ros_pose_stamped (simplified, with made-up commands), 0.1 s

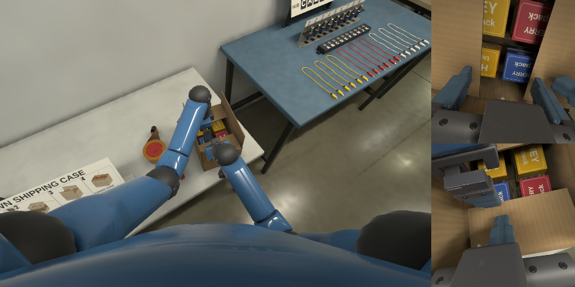R 487 11 903, 55 20 -81, 35 -94 0, 0. L 569 54 907, 1 0 -100, -94 -35 -1, 94. Base. Head 0 61. Camera 95 0 1653, 48 0 -88, 0 -100 0
right_pose: {position: {x: 0.4873, y: 0.0112, z: 0.9031}, orientation: {x: -0.937, y: -0.168, z: -0.303, w: 0.053}}
right_gripper: {position: 0.0000}
left_pose: {position: {x: 0.5688, y: 0.0544, z: 0.9075}, orientation: {x: -0.820, y: 0.572, z: -0.003, w: 0.004}}
left_gripper: {position: 0.0940}
base: {forward: 0.0000, left: 0.0000, turn_left: 0.000}
head: {pan: 0.000, tilt: 1.071}

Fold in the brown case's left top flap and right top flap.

right_pose: {position: {x: 0.4849, y: 0.0104, z: 0.9007}, orientation: {x: -0.938, y: -0.169, z: -0.298, w: 0.052}}
left_pose: {position: {x: 0.5651, y: 0.0534, z: 0.8971}, orientation: {x: -0.820, y: 0.572, z: 0.000, w: 0.001}}
left_gripper: {position: 0.0937}
base: {forward: -0.0001, left: 0.0000, turn_left: 0.000}
head: {pan: 0.002, tilt: 1.070}
